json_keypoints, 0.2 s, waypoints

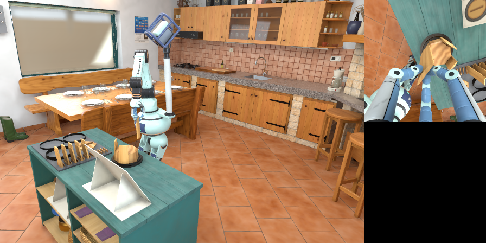R 370 364 319, -1 1 -100, 66 -75 -1, 5, tips 0 -14 147, 6 6 144, -6 6 144. Base. Camera 1349 1705 897, -69 -65 -34, -69 72 3
{"arm": {"points": [370.5, 362.0, 439.4, 361.5, 373.0, 319.6, 377.9, 354.4, 319.2], "thumb": [0.0, -13.9, 146.5], "index": [6.3, 6.4, 143.6], "middle": [-5.8, 6.2, 144.0]}, "base": [0.0, 0.0, 0.000]}

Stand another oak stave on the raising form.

{"arm": {"points": [370.8, 361.3, 439.6, 362.9, 370.9, 319.9, 376.1, 356.0, 319.5], "thumb": [0.0, 3.2, 137.5], "index": [-2.7, -4.6, 136.6], "middle": [4.2, -4.8, 136.0]}, "base": [-0.2, 0.0, 0.000]}
